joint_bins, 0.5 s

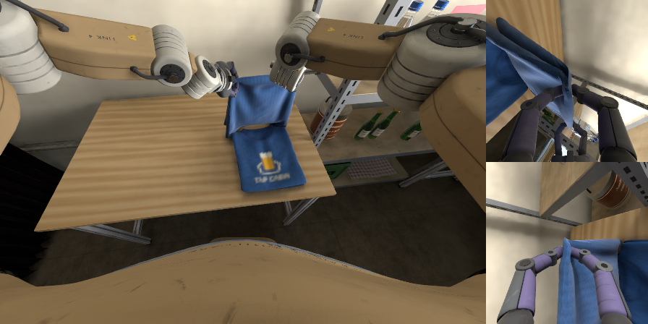R joints 97 1 -103 59 -71 -47 -29, 657 -187 319, 79 -35 -50, -55 -7 -83, 2, tips 0 -11 144, 0 7 144. L joints 104 9 -116 83 -31 -31 -27, 625 24 321, 80 -31 -51, 56 7 83, 2, tips 0 11 144, 0 -8 143. Torso joints 589. Base. Head 0 57. Camera 89 0 644, 54 0 -84, 0 -100 0

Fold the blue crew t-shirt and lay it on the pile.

128 129 130 133 119 127 133 0 128 128 128 128 128 128 129 129 130 134 123 126 132 0 128 128 128 128 128 128 128 128 128 128 128 128
